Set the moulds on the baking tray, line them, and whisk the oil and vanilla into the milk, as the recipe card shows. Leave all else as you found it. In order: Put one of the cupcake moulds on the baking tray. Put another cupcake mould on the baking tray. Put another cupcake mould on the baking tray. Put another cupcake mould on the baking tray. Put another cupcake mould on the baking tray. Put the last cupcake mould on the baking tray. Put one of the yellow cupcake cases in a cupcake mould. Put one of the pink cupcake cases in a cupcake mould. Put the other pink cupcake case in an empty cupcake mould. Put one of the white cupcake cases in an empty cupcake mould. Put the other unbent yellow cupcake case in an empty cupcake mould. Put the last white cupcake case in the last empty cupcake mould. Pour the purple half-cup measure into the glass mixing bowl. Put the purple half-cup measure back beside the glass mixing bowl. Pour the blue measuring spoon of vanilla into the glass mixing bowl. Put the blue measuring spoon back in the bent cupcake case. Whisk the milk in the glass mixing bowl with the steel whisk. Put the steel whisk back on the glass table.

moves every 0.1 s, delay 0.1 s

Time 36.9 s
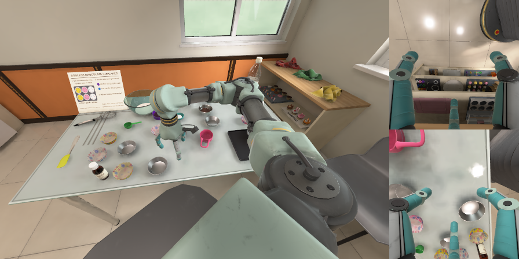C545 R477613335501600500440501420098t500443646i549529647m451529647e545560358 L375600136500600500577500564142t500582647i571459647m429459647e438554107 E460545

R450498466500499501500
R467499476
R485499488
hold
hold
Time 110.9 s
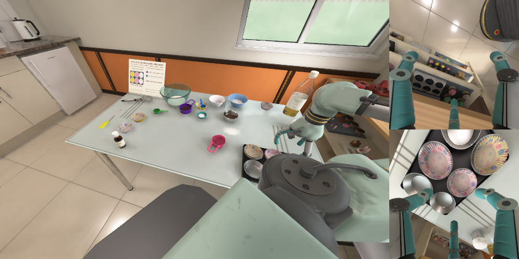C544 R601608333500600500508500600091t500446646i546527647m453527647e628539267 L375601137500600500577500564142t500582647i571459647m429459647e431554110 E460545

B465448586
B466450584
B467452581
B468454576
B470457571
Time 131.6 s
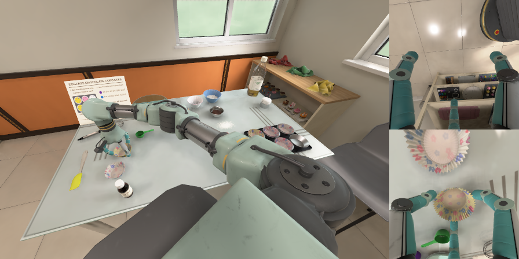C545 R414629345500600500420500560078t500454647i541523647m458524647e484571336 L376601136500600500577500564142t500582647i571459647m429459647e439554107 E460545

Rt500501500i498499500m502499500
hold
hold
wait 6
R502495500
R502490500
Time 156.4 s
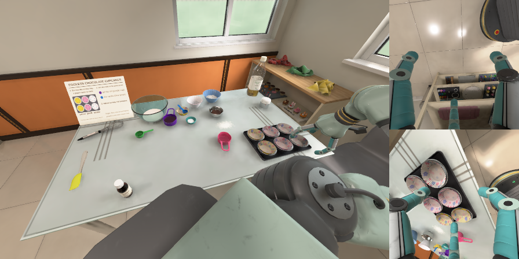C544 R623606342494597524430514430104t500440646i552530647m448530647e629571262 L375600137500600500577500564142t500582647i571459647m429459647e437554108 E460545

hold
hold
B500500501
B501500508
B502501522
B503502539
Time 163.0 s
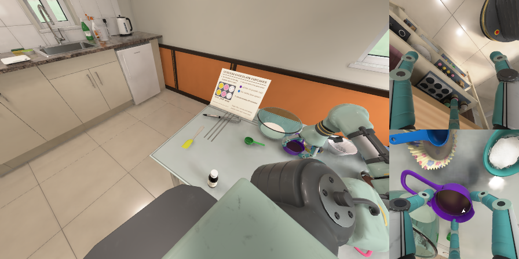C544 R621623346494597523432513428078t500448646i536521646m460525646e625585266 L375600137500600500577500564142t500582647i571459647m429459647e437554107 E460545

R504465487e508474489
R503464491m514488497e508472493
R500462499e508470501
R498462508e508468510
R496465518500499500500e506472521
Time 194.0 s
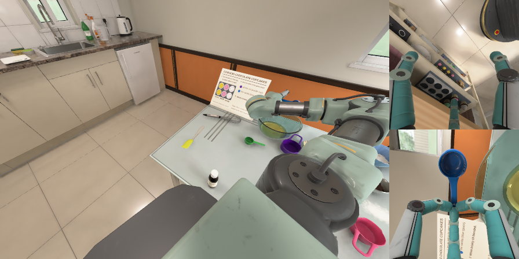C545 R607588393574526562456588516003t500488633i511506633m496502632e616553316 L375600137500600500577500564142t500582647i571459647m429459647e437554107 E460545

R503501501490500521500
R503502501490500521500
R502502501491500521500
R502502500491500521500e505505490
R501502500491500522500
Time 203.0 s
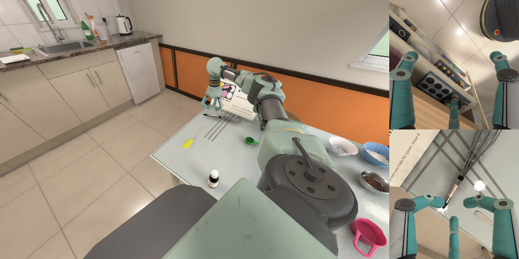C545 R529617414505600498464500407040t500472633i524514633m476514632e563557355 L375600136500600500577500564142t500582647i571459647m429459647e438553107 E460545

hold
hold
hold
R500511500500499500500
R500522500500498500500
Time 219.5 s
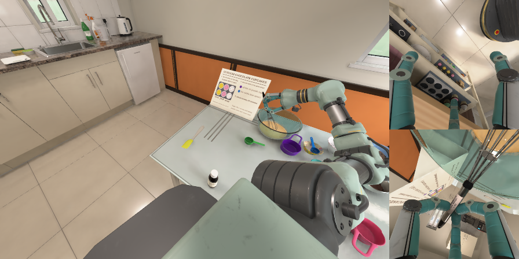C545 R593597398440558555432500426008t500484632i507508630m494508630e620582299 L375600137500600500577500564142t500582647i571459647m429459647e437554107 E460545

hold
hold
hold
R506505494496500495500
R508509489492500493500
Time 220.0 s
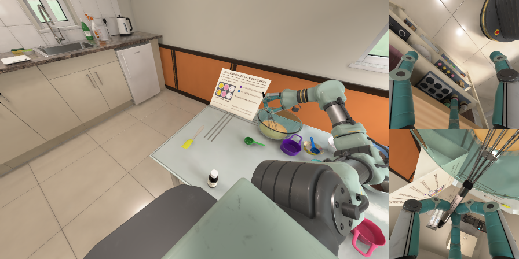C545 R593597397440558555432500426008t500484632i507508630m494508630e620582298 L375600137500600500577500564142t500582647i571459647m429459647e437554107 E460545

R489499490493499508500
R469485499500499524500
R483483521517500514500
R515493535527503489500e485526510
R534512512509502474500e497504503
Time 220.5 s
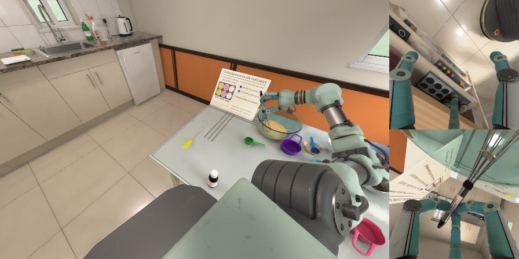C544 R588595399433548557433495426008t500484632i507508630m494508630e619584298 L375600137500600500577500564142t500582647i571459647m429459647e437554107 E460545

R533527474480501474500e512475494
R508519460470500494500
R469490480485499524500
R461472512510499530500
R490477539530501507500
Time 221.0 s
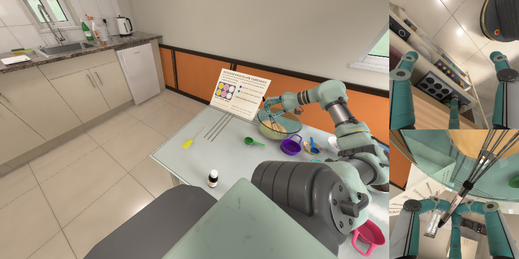C544 R591599394437560549433490427008t500484632i507508630m494508630e621581298 L375601137500600500577500564142t500582647i571459647m429459647e437554108 E460545

R524498530523502482500e490516507
R535519494495502474500e507486497
R525527461471501481500
R489505467476499508500
R458478495497498532500
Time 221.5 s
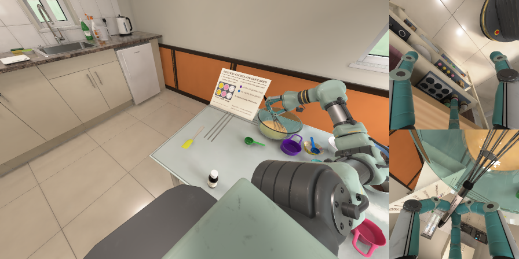C545 R598602394448569551432503427008t500484632i507508630m494508630e620582298 L375600137500600500577500564142t500582647i571459647m429459647e437554107 E460545

R472472528521500522500
R508486541530502494500e483529512
R533510514511503475500
R533527475481501475500
R508519460471500494500
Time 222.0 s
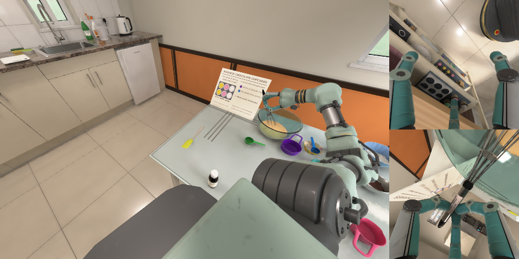C545 R595597401444556561432511427008t500484632i507508630m494508630e617587300 L375600136500600500577500564142t500582647i571459647m429459647e437554107 E460545

R469489480485498524500e502496496
R460472513510499530500e488525506
R490477540530500507500e481533513
R523499530523503482500e491515507
R535519494495502474500e508484496
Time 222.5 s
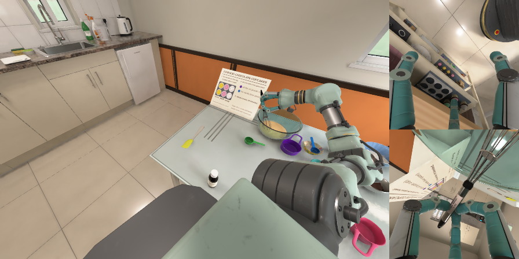C545 R590595401436548560433502426008t500484632i507508630m494508630e618586299 L375600137500600500577500564142t500582647i571459647m429459647e437554107 E460545

R525527461471501481500
R489504468476499509500
R458478495497499532500
R472472528521500522500e484531509
R508486540531502493500e483529512
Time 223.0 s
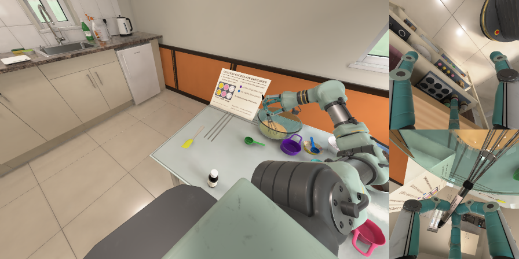C544 R589597395434555551433488426008t500484632i507508630m494508630e620581298 L375600137500600500577500564142t500582647i571459647m429459647e437554108 E460545

R532510514511502475500e498501503
R533527475481501475500e515470492
R508519460470500494500e517467490
R469489480485498524500e502497497
R460472513510499530500
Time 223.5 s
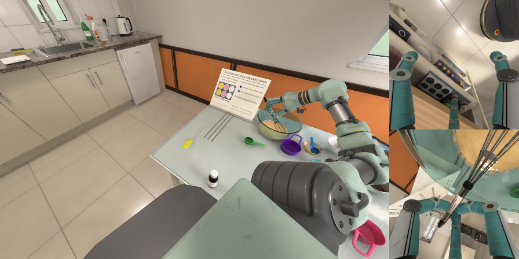C544 R597602393446569549432498427008t500484632i507508630m494508630e621580298 L375600137500600500577500564142t500582647i571459647m429459647e437554107 E460545

R490477540530501507500
R524498530523503482500
R535519494496502474500
R525527461471501482500
R488505468476499509500e510481493
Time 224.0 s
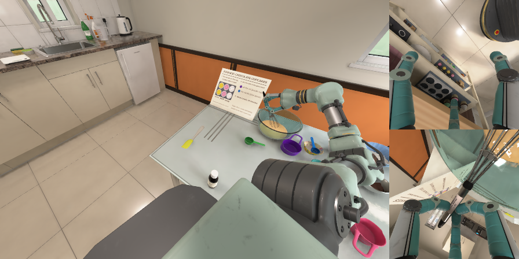C545 R597599399446561558432509427008t500484632i507508630m494508630e618586299 L375600136500600500577500564142t500582647i571459647m429459647e437554107 E460545

R458478495497498532500e494514502
R472472528521499521500e483533510
R509486540531502493500
R532510514511503475500
R533527474481501475500
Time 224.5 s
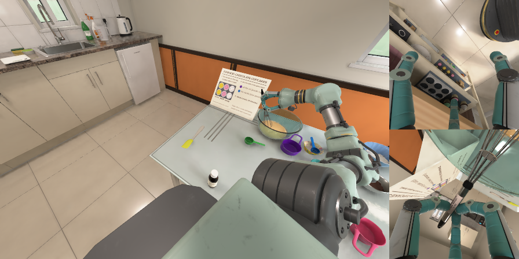C545 R592595402439549562432508427008t500484632i507508630m494508630e617587300 L375600136500600500577500564142t500582647i571459647m429459647e437554107 E460545

R508519460470500494500
R469489480485498524500e502496498
R460472513510499530500e487526507
R490477540530501508500e481535513
R523498530523503482500e491515507
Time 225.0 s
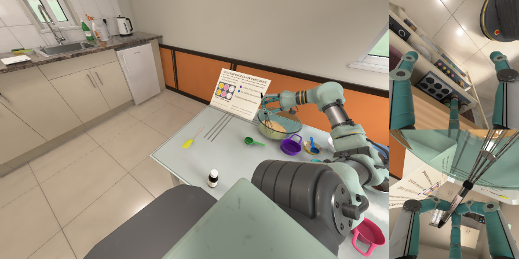C544 R588595397433551553434490426008t500484632i507508630m494508630e619583298 L375600137500600500577500564142t500582647i571459647m429459647e437554108 E460545

R535519494495502474500e508484496
R525527461471501481500
R489505468476499509500
R458479495497498532500
R471472528521499522500
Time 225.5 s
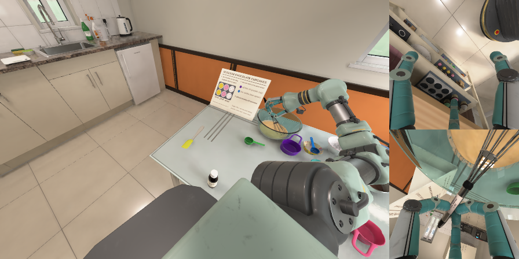C544 R594601393442565548432494427008t500484632i507508630m494508630e621580298 L375600137500600500577500564142t500582647i571459647m429459647e437554108 E460545

R508486540531502493500e483530512
R533510514511503475500
R534527475481502475500
R508519460470500494500
R469489480485498524500e502496497
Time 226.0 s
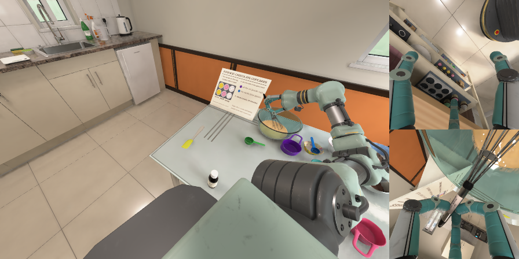C545 R598601396448566554432506427008t500484632i507508630m494508630e619584298 L375600136500600500577500564142t500582647i571459647m429459647e437554107 E460545

R460472513510499530500
R490477540530501508500
R523498530523503482500
R534519494496502474500
R525527461471500481500e518464490
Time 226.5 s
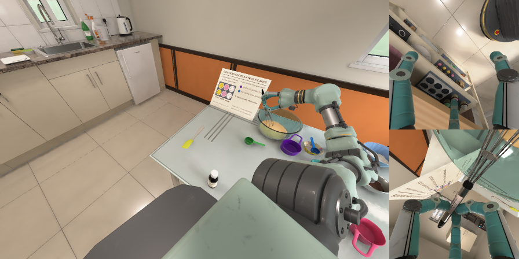C545 R594596402441551563432511428008t500484632i507508630m494508630e617588300 L375600136500600500577500564142t500582647i571459647m429459647e437554107 E460545

R489505468476499509500e509483494
R459478495497498532500
R471472528521500522500
R508486540531502493500
R532510514511502475500
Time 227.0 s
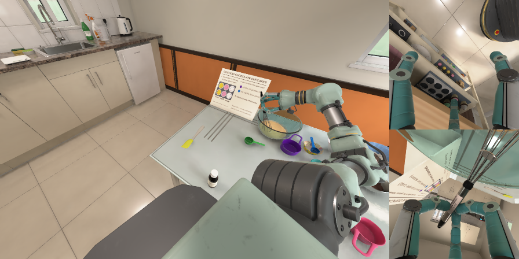C545 R588595399434549557433495426008t500484632i507508630m494508630e619585299 L375600137500600500577500564142t500582647i571459647m429459647e437554107 E460545

R534527475481501474500e514471493
R508518460470500494500
R469489480485499524500
R460472513510499530500
R490477540530501508500
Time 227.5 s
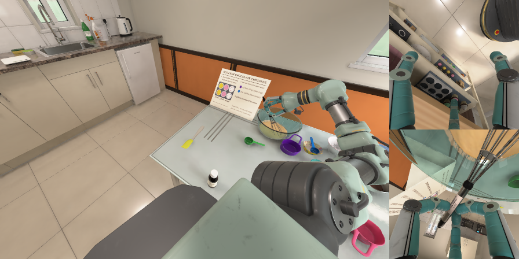C544 R591599394437560549433490426008t500484632i507508630m494508630e621580298 L375601137500600500577500564142t500582647i571459647m429459647e437554108 E460545

R524499530523502482500
R535520494495502474500e507486496
R525527461471501481500
R489505468477499509500
R459478494496499532500
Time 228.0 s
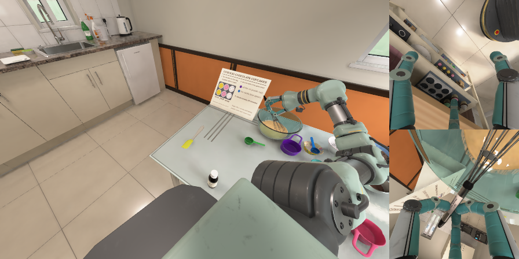C545 R598602394448569551432503427008t500484632i507508630m494508630e620582298 L375600137500600500577500564142t500582647i571459647m429459647e437554107 E460545

R470473520515500523500
R504486528521501496500e489519508
R520500515511501484500
R512504497498500491500
R502503489492500498500
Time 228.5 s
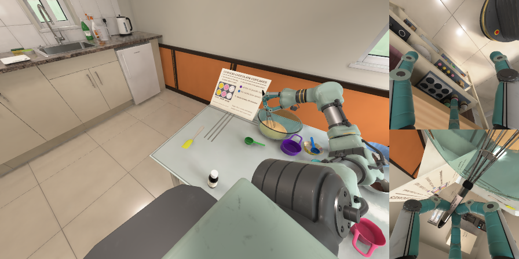C545 R593596400440554559433504426008t500484632i507508630m494508630e618585299 L375600136500600500577500564142t500582647i571459647m429459647e437554107 E460545

R499501492
hold
hold
hold
hold
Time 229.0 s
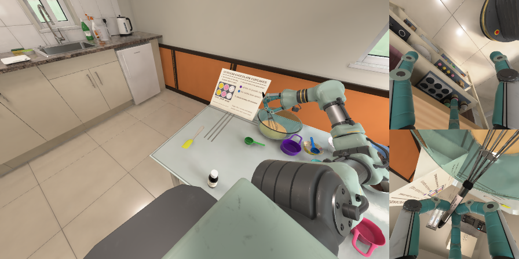C545 R593597397440558555432500426008t500484632i507508630m494508630e619583299 L375600137500600500577500564142t500582647i571459647m429459647e437554107 E460545

hold
hold
hold
hold
hold
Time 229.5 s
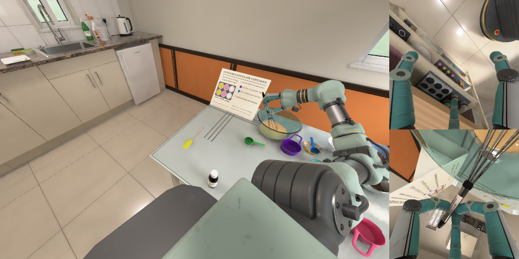C545 R593597397440558555432500426008t500484632i507508630m494508630e619583299 L375600137500600500577500564142t500582647i571459647m429459647e437554107 E460545

hold
hold
hold
hold
hold
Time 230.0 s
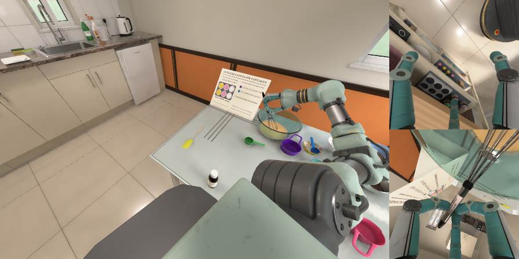C545 R593597398440558555432500426008t500484632i507508630m494508630e619583299 L375600137500600500577500564142t500582647i571459647m429459647e437554107 E460545

hold
hold
hold
hold
hold
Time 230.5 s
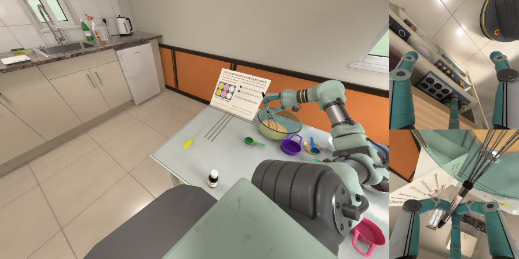C545 R593597397440558555432500426008t500484632i507508630m494508630e619583299 L375600137500600500577500564142t500582647i571459647m429459647e437554107 E460545

hold
hold
hold
hold
hold
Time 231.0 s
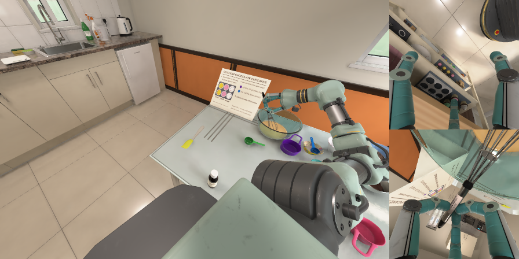C545 R593597397440558555432500426008t500484632i507508630m494508630e619583299 L375600137500600500577500564142t500582647i571459647m429459647e437554107 E460545

hold
hold
hold
hold
hold
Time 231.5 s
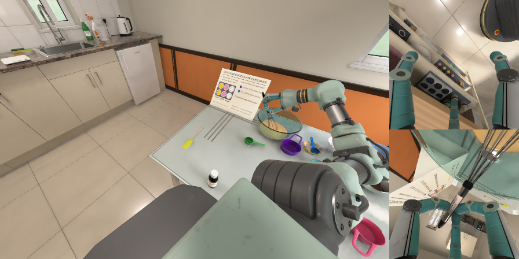C545 R593597397440558555432500426008t500484632i507508630m494508630e619583299 L375600137500600500577500564142t500582647i571459647m429459647e437554107 E460545

hold
hold
hold
hold
hold
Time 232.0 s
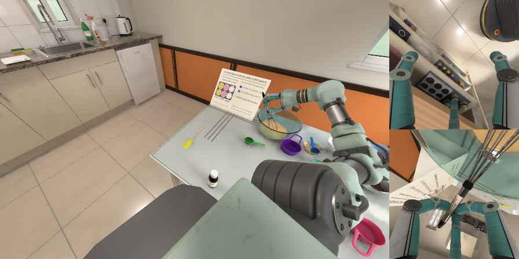C545 R593597397440558555432500426008t500484632i507508630m494508630e619583299 L375600137500600500577500564142t500582647i571459647m429459647e437554107 E460545

hold
hold
hold
hold
R506505494495500496500
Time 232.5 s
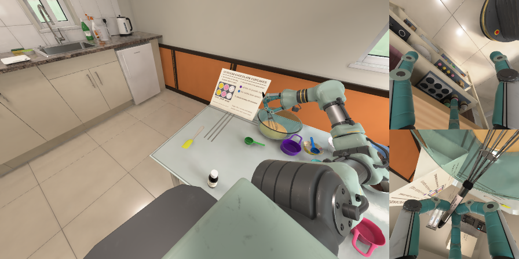C545 R593597397440558555432500426008t500484632i507508630m494508630e619583299 L375600137500600500577500564142t500582647i571459647m429459647e437554107 E460545

R508509490492500494500
R489499491493499509500
R469485500501499524500
R483483521517500514500
R515493534527503489500e485526511
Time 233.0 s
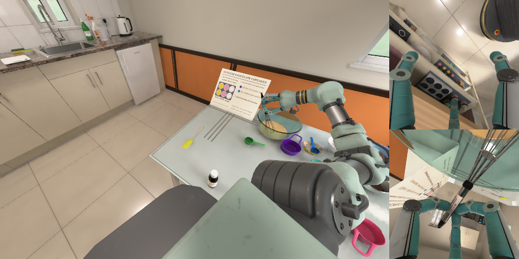C544 R588596396432552552434488426008t500484632i507508630m494508630e620582298 L375600137500600500577500564142t500582647i571459647m429459647e437554107 E460545

R534512512509503474500e497504504
R533528474480501474500e512476494
R508519460470500494500
R470490480485498523500
R461472512510499530500
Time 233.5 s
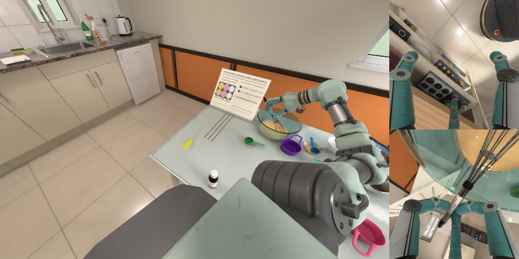C545 R596602393445568549432498426008t500484632i507508630m494508630e620582298 L375600137500600500577500564142t500582647i571459647m429459647e437554107 E460545

R490477539530501507500
R524498530523503482500e490516508
R535520494495502474500e507487497
R525528461471501482500
R488505467476499509500
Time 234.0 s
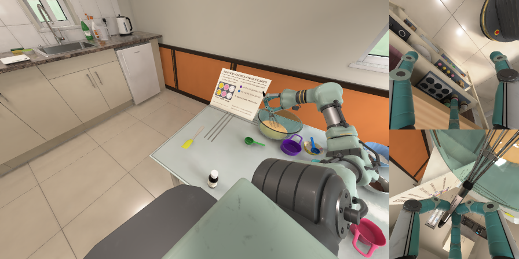C545 R597599399445560558432509427008t500484632i507508630m494508630e617587300 L375600136500600500577500564142t500582647i571459647m429459647e437554107 E460545

R458477495497498532500
R472472528521499521500
R509486541530502493500e482528513
R532510514511503475500
R533527474481501475500
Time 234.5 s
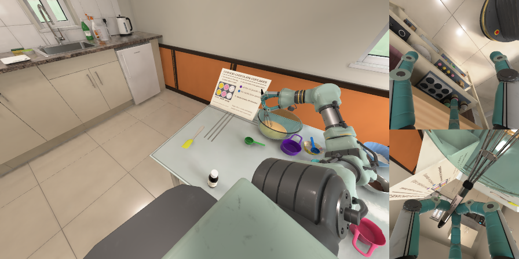C545 R592595403438549562432508427008t500484632i507508630m494508630e617588300 L375600137500600500577500564142t500582647i571459647m429459647e437554107 E460545

R508519460470500494500
R469489480485498524500
R460472513510499530500e488524505
R490477539530501508500e480535513
R523498530523503483500e489518507
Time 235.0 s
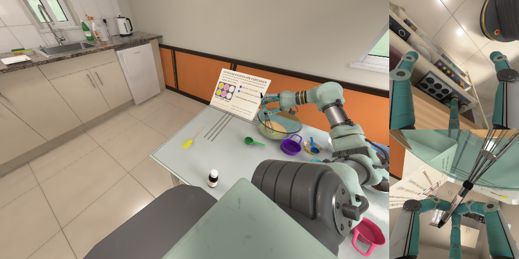C544 R588596397433551553434490426008t500484632i507508630m494508630e619584299 L375600137500600500577500564142t500582647i571459647m429459647e437554108 E460545

R534519494495502474500e508485496
R524527461471501481500
R489505468476499508500
R459478495497498532500
R472472528521499522500e483531510
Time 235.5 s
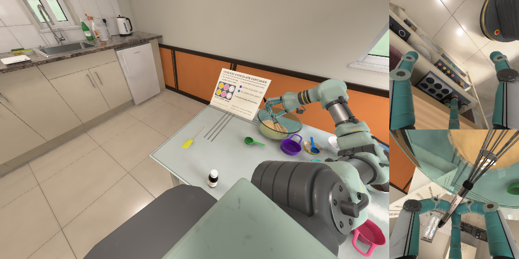C544 R594600393442565548432494426008t500484632i507508630m494508630e620580298 L375600137500600500577500564142t500582647i571459647m429459647e437554108 E460545

R508486540531502494500e482529512
R532510514511503476500e499501501
R533527475481501475500e516470490
R508519460470500494500e518467490
R469489480485498523500e502497498
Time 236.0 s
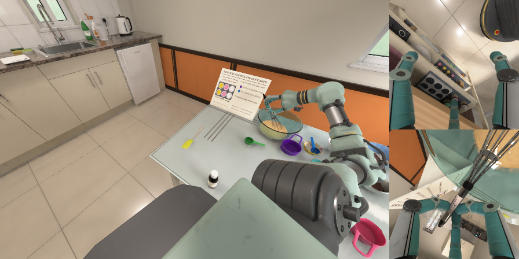C545 R598601396447565554433506426008t500484632i507508630m494508630e618585299 L375600136500600500577500564142t500582647i571459647m429459647e437554107 E460545

R460472513509499530500
R490477539530501508500
R524498530523503482500
R535519494496502474500
R524527461471501481500
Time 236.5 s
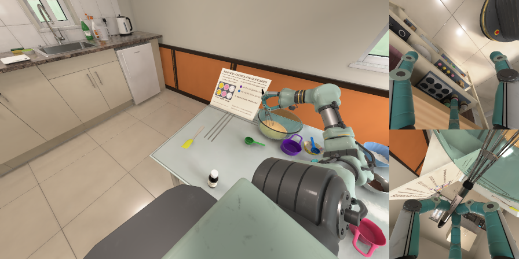C545 R594596402441551562432511427008t500484632i507508630m494508630e616589300 L375600136500600500577500564142t500582647i571459647m429459647e437554107 E460545

R488505467476499509500e510482493
R459478495497498532500
R472472528521499522500
R508486541531502493500
R532510514511503475500
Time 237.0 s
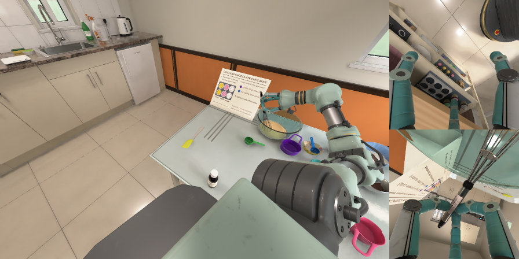C544 R589595399433548556434495425008t500484632i507508630m494508630e618586299 L375600137500600500577500564142t500582647i571459647m429459647e437554107 E460545

R533527475481501474500e515471492
R508519460470500494500e516470490
R469489480485498524500e502497497
R461472512510499530500e488524505
R490477539530501508500e481533513
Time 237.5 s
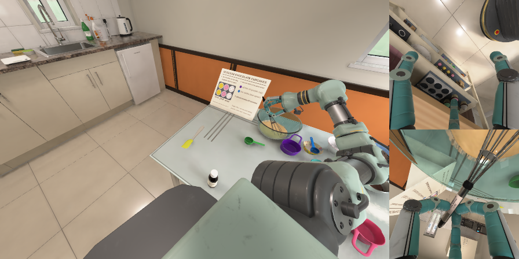C544 R591599394436559549433490426008t500484632i507508630m494508630e620581298 L375600137500600500577500564142t500582647i571459647m429459647e437554108 E460545

R524498530523503482500e490515507
R534520494495502474500e509483496
R525527462471501481500e520463489
R489505468476499509500e511480493
R459478495497499532500e495512501
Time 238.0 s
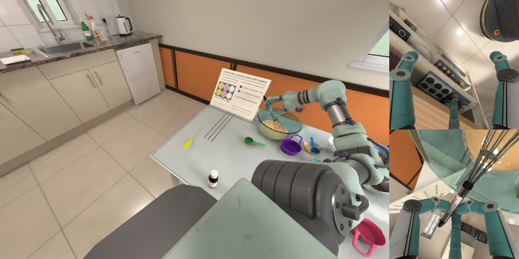C545 R598602395447568551433503426008t500484632i507508630m494508630e619583298 L375600137500600500577500564142t500582647i571459647m429459647e437554107 E460545

R471472528521500522500e484530509
R508486540530502493500e484526512
R532509514511502475500e499500502
R533527474481501475500e515472492
R508519460471500494500
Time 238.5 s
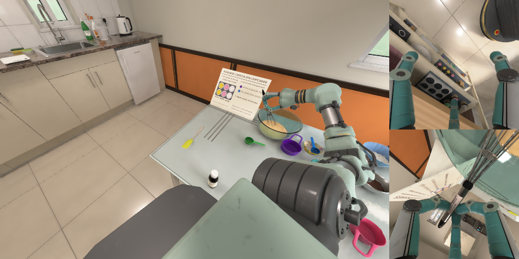C545 R595598401443555561433511427008t500484632i507508630m494508630e616588300 L375600136500600500577500564142t500582647i571459647m429459647e437554107 E460545

R469490480485498524500
R461472513509499530500
R490477539529501508500
R523498530523503482500e490516507
R534519494496502474500e507487496
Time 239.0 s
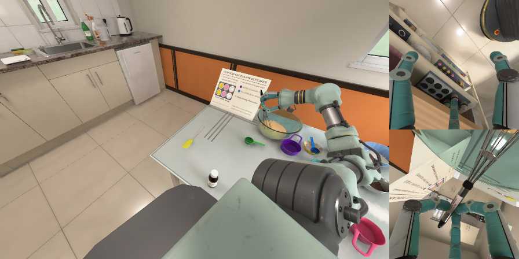C545 R590595401436548560433502426008t500484632i507508630m494508630e617587300 L375600137500600500577500564142t500582647i571459647m429459647e437554107 E460545

R524527462472501481500
R489505468476499509500
R459478495497498532500
R472472527521499522500e484530510
R508486540530502494500e483528512
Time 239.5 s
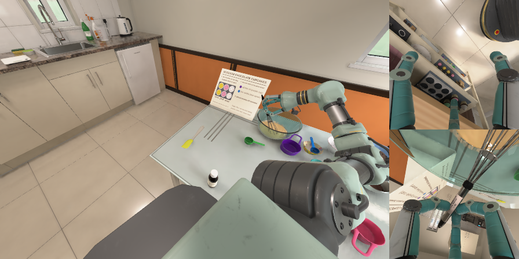C544 R589597395433554551434488426008t500484632i507508630m494508630e620582299 L375600137500600500577500564142t500582647i571459647m429459647e437554108 E460545

R532510514510503475500e499501502
R533527475481501474500e515471491
R508519460471500494500e517469489
R469489480486498524500e502497497
R461472512509499530500
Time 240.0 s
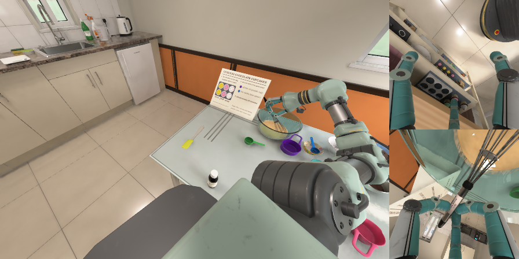C544 R596602393445568549432499426008t500484632i507508630m494508630e620581298 L375600137500600500577500564142t500582647i571459647m429459647e437554107 E460545

R490477539529501507500
R524498530523503482500
R534520494496502474500
R525527461471501482500e519464489
R489505467476499509500e510482493
